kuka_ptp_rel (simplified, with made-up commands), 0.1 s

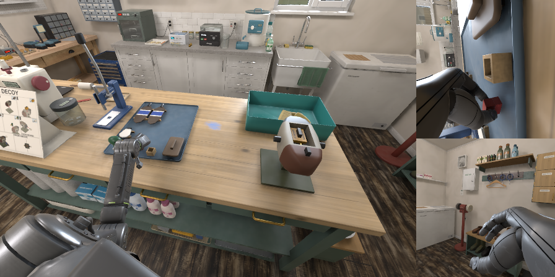R joints -15 37 19 131 -2 -53 82, 487 -413 1079, 79 8 -61, 45 -76 48, 34, tips 12 16 104, 20 62 105, 5 62 105, -8 33 55, -18 32 50. L joints 6 21 32 91 12 -52 -55, 481 586 906, 12 69 -71, -99 16 0, 2, tips 13 -29 104, 13 -51 105, 6 -37 56, -8 -33 50, -18 -33 45. Torso joints 796. Base. Head 27 42. Camera 126 38 1473, 66 33 -67, 45 -89 0

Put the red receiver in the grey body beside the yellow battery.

R: PTP_REL {A1 -0.04, A2 -0.05, A3 -0.01, A4 -0.05, A5 -0.04, A6 0.09, A7 0.01}
R: GRIP(33.5)
L: PTP_REL {A1 -0.26, A2 -0.58, A3 -0.82, A4 3.76, A5 0.16, A6 -1.38, A7 -0.48}
L: GRIP(0.0)
